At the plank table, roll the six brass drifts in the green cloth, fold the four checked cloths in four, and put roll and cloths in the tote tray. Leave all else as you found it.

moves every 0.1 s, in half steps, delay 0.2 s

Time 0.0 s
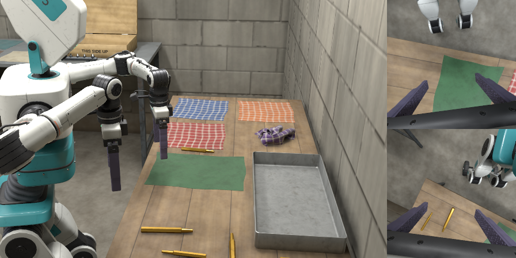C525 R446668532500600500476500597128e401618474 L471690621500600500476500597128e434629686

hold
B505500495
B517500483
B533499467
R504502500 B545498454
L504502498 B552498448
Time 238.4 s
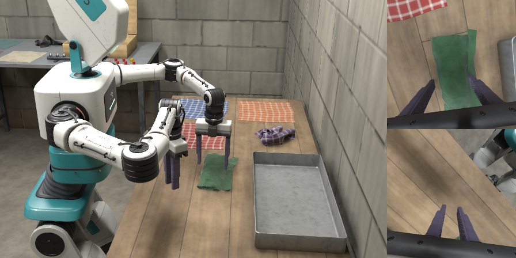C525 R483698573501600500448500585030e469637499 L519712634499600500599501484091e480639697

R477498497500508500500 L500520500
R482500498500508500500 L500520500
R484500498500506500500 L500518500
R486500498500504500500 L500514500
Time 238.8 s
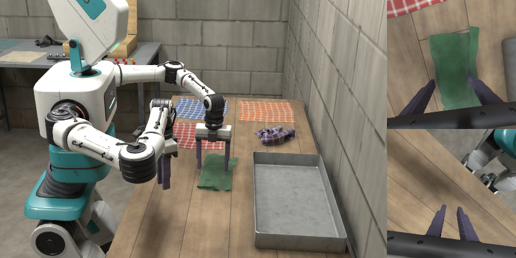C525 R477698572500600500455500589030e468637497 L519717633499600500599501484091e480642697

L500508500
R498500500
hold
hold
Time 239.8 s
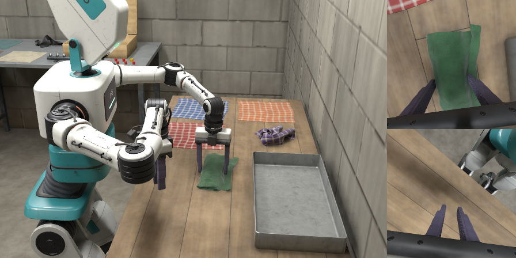C525 R474698572501600500458500591030e468637497 L519720633500600500599500484088e480643697

hold
L498502500500500502497
hold
L498502500502500502497
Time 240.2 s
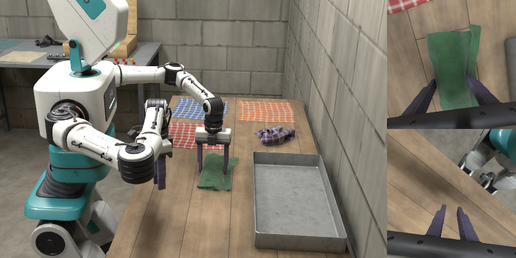C525 R474698572501600500458500591030e468637497 L519720633501600500599499484083e480643697

hold
L498502500500500502497
hold
L498502500500500502497
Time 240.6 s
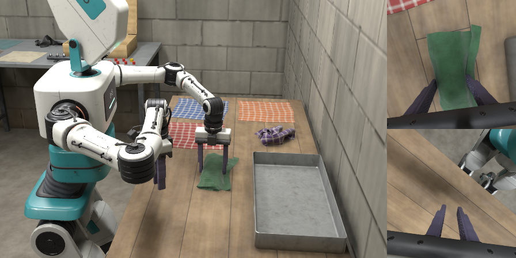C525 R474698572501600500458500591030e468637497 L519720633501600500599499484078e480643697

hold
L500502500500500502497
hold
hold
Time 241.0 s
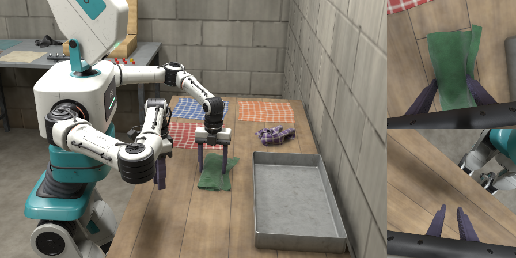C525 R474698572501600500458500591030e468637497 L519720633500600500599500484076e480643697

L498502500500500500497
hold
hold
hold
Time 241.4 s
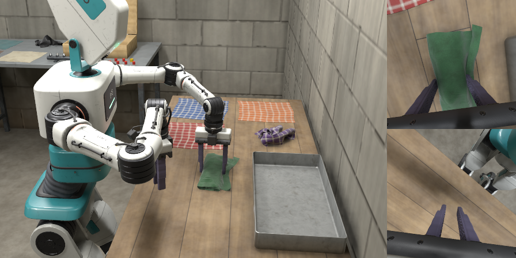C525 R474698572501600500458500591030e468637497 L519720633500600500599500484075e480643697

hold
L500500500
L500498500
L500496500
hold
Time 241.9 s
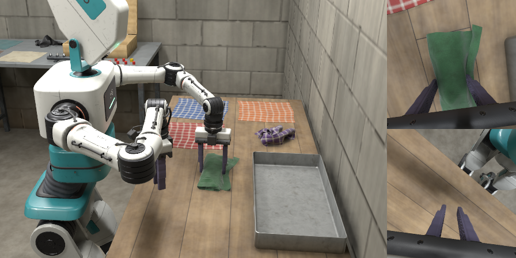C525 R474698572501600500458500591030e468637497 L519720633500600500599500484075e480643697

hold
L500498500500500500497
hold
hold
